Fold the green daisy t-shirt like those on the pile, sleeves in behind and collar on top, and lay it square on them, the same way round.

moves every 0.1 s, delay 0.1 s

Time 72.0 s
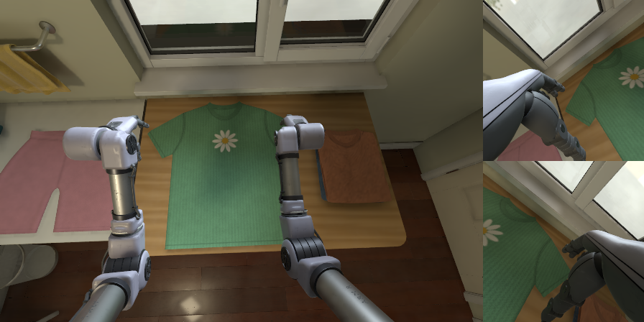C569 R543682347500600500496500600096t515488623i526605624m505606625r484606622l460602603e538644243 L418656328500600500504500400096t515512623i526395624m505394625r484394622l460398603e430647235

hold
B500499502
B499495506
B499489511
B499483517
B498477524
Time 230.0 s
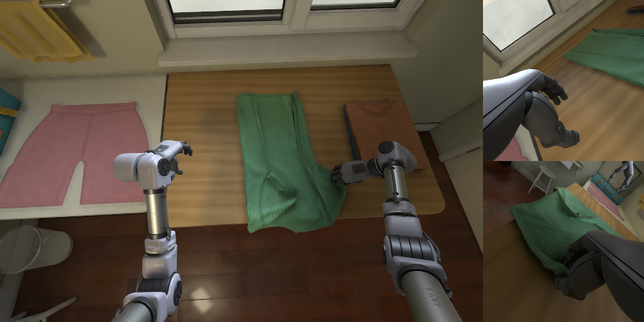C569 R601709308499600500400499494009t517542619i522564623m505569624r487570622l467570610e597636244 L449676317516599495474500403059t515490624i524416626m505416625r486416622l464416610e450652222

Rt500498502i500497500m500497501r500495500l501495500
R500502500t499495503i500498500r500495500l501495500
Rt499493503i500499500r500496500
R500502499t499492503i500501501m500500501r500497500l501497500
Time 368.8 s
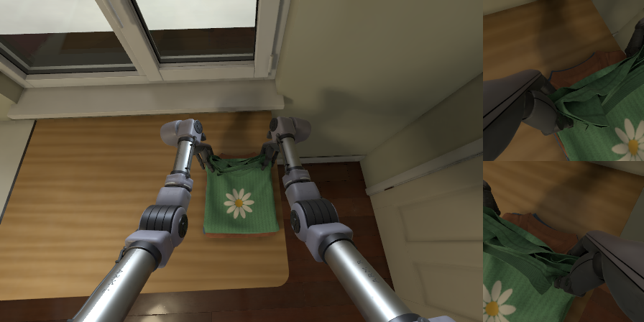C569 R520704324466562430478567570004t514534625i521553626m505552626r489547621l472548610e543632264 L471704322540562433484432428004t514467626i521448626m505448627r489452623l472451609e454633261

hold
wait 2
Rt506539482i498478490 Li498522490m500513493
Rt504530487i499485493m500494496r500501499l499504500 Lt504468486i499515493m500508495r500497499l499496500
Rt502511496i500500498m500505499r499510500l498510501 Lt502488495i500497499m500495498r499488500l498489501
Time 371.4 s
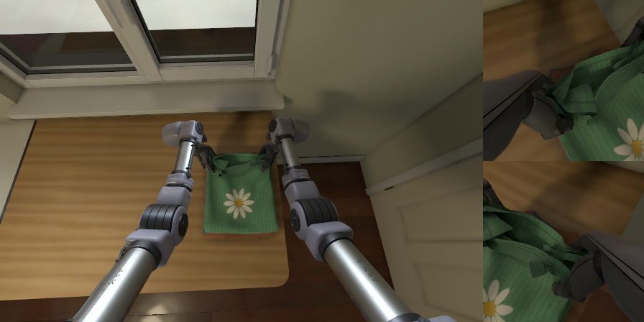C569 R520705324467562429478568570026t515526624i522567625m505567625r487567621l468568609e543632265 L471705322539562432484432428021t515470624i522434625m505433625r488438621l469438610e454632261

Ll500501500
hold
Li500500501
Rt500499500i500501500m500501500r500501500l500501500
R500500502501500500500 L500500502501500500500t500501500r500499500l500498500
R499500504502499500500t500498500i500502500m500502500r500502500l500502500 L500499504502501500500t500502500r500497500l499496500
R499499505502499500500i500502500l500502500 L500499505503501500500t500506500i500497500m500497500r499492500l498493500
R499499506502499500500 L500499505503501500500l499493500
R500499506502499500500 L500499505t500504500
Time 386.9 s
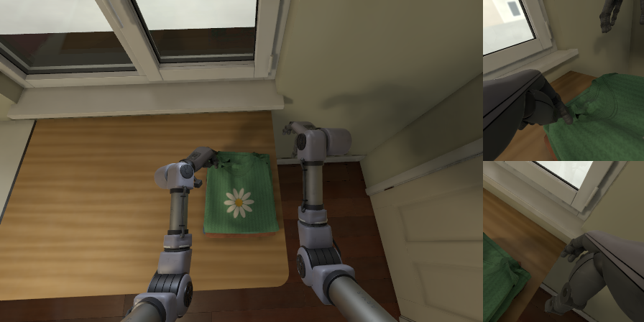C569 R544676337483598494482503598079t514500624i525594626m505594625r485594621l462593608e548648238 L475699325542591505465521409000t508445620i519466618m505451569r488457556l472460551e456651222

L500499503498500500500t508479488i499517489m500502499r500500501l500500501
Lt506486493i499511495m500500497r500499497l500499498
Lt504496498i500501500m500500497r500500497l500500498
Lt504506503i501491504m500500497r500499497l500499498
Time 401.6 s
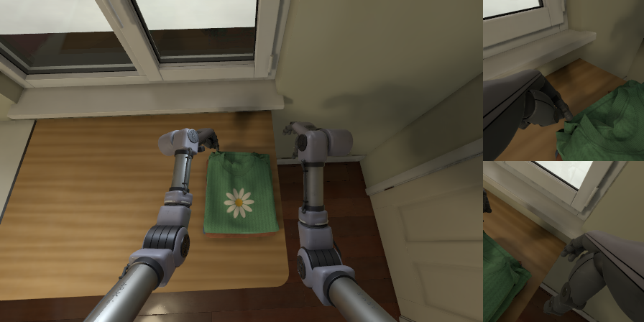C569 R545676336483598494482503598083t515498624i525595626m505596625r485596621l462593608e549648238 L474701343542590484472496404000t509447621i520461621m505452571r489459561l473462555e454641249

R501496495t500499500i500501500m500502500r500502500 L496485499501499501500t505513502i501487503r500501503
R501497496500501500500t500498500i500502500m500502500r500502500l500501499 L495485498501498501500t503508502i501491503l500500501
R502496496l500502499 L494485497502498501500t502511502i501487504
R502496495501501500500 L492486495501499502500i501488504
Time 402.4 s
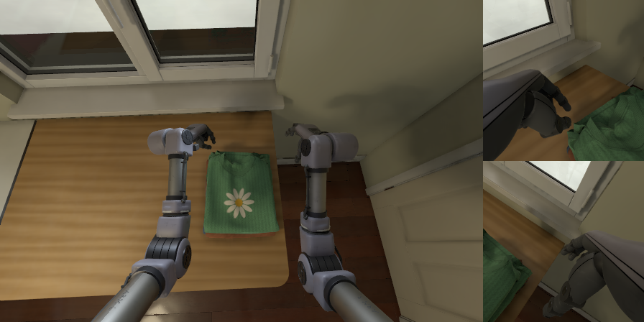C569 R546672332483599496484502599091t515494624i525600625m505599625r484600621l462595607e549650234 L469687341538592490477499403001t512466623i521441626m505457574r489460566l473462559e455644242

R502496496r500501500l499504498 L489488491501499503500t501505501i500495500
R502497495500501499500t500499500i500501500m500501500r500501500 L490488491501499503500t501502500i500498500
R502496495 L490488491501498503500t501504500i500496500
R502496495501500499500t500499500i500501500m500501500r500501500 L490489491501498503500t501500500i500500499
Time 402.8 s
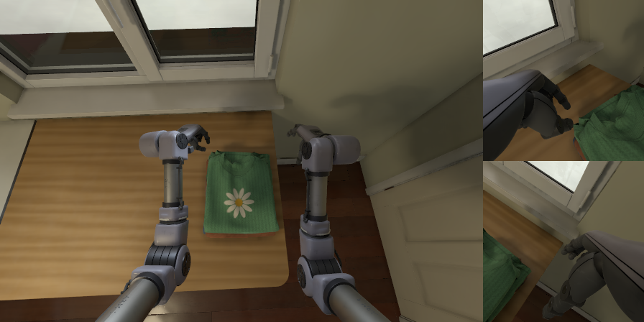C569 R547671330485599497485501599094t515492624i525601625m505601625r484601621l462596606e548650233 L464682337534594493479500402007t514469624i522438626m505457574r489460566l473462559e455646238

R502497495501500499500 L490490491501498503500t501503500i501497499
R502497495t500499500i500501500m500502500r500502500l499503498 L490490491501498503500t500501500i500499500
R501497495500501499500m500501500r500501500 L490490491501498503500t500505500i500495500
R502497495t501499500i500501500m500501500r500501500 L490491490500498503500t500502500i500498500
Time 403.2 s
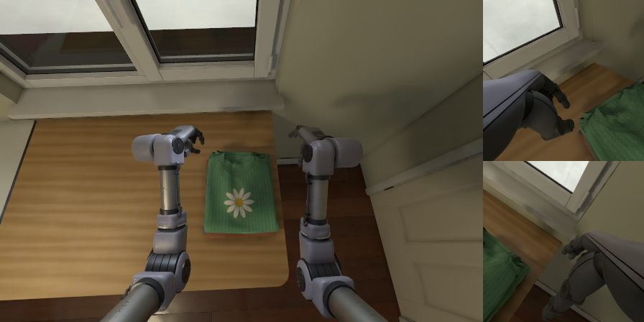C569 R548669327486599498486500599096t515491624i526602625m505602625r484602622l461597606e548651231 L460677333530595495482501402010t515471624i522436625m505457574r489460566l473462559e455648234

R502497494m500501500r500501500 L490492490500498503500t500505500i500495500
R503497494500500499500t500499500l499504498 L490491490t500502500i500498500
R502497494 L490491490501498503500t500505500i500495500
R501497495t500499500i500501500m500501500r500501500l499504498 L490492489500498504500t500502500i500499500
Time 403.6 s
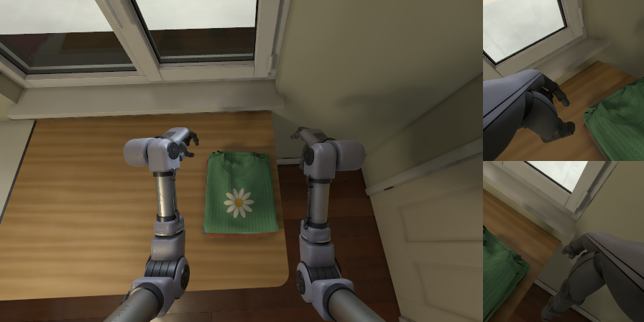C569 R549668325487599498486500599096t515490624i526603625m505604625r484604622l461597606e548651229 L456673329527596497485501401016t515476624i522431625m505457574r489460566l473462559e454649231

R502497495501501500500 L491492489500498503500t500505500i500496500
R503496495501501499500t500499500i500501500m500501500r500501500 L490492489500498503500t500502500i500498500
R502497493i500501500 L489493488500498503500t500505500i500495500
R502498494 L490492488501498503500t500502500i500498500
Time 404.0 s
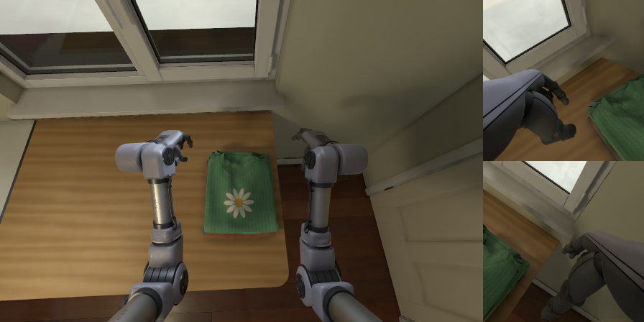C569 R550667323488599499487499599096t515490624i526604625m505604625r484605622l461601604e548651227 L451670324522598498488501401022t515480624i523428625m505457574r489460566l473462559e453650228

R502497494i500501500m500501500r500501500 L490493487500498504500t500504500i500496500
R502497494t500499500l500501500 L490494487500498504500t500502500i500499500
R502497494500500499500m500501500 L490494488500498503500t500505500i500496500
R502497494 L489494487500497503500t500502500i500499500
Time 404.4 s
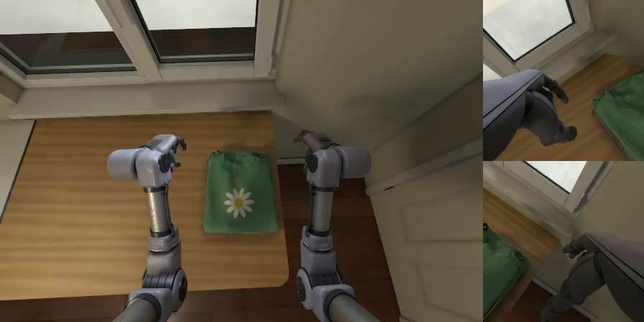C569 R551665320488599499487499599096t515489623i526604625m505605625r484606622l460601604e548652225 L447667319517599500491501400028t515483624i523424625m505457574r489460566l473462559e453651224

R502498493 L489494486500497504500t500504500i500496500
R503498494r500499500 L490495486500498504500t500501500i500499500
R502498495i500502499m500501500r500501500 L492497489500499503500t500504500i500495500
R501498497r500501500 L493497492500499502500t501507500i501493500
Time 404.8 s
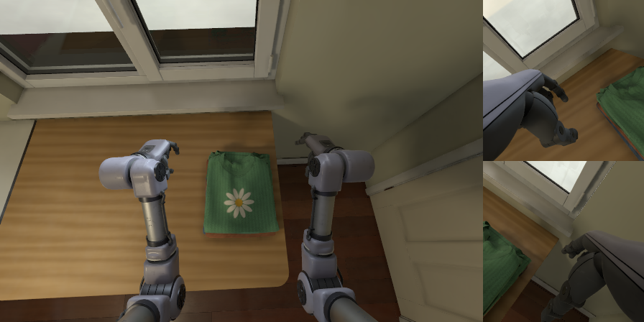C569 R552664318489599499487499599096t515488623i526603625m505606625r484606622l461600604e548652223 L442665313512599500495501400033t515487624i523421625m505457574r489460566l473462559e452652219

R501499498 Lt501510500i501490500
Lt500511500i501489500
R500500500 Lt500511500i501489500
Lt500511500i501489500
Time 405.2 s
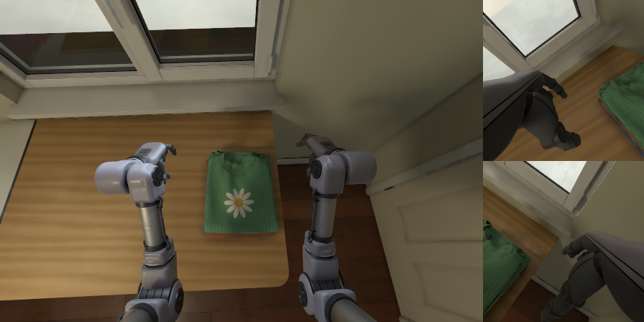C569 R552664317489599499487499599096t515488623i525601626m505606626r484607622l461600604e549652223 L440664311510599501495501400047t515496624i524411626m505457574r489460566l473462559e451653218

L500500500t500511499
Lt500509499i501492499
hold
hold
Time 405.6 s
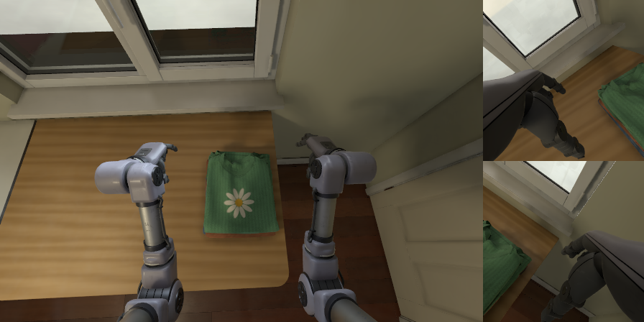C569 R552664317489599499487499599096t515488623i525601626m505606626r484607622l461600604e549652223 L440664311510599501495501400066t515509624i525399625m505457574r489460566l473462559e451653218

hold
hold
hold
hold
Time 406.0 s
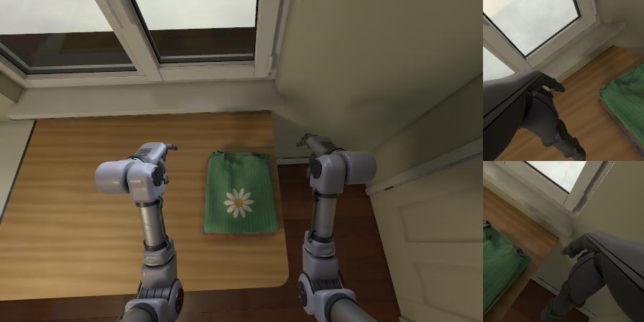C569 R552664317489599499487499599096t515488623i525601626m505606626r484607622l461600604e549652223 L440664311510599501495501400071t515512623i526395625m505457574r489460566l473462559e451653218

hold
hold
hold
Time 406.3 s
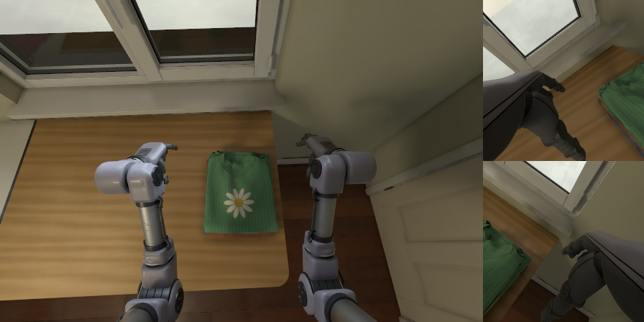C569 R552664317489599499487499599096t515488623i525601626m505606626r484607622l461600604e549652223 L440664311510599501495501400071t515512623i526395625m505457574r489460566l473462559e451653218

hold
hold
hold
hold
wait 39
done
